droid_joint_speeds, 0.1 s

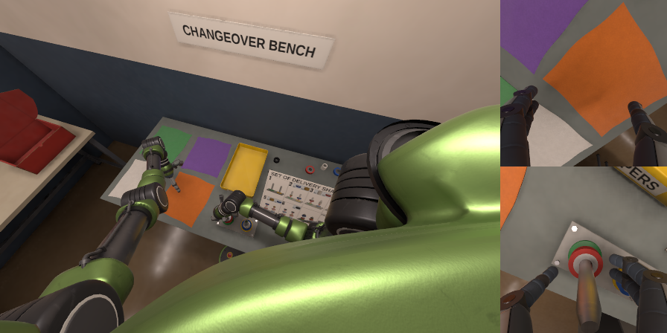R joints -40 -14 99 31 -59 125, 305 27 72, 0 -1 -100, -10 -100 1, 74, tips 0 -46 145, 12 45 147, -12 45 147. L joints 0 39 36 0 -116 0, 599 221 123, 0 0 -100, -100 0 0, 126, tips 0 75 145, 12 -74 147, -12 -74 147. Torso joints 845. Base. Head -22 62. Camera 94 -24 981, 43 -18 -88, -37 -93 0

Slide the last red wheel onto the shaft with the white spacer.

[0.00, -0.04, 0.42, -0.10, -0.33, 0.21, 0.39, 0.000, -0.011, 0.000, 0.000, 0.010, 0.001, 0.000, 0.000, 0.000, 0.00, 0.00, 0.00, 0.00, 0.00, 0.00, 0.00, 0.000, 0.000, 0.000, 0.000, 0.000, 0.000, 0.000, 0.000, 0.000, 0.000, 0.000, 0.000, 0.00, 0.00, 0.00]
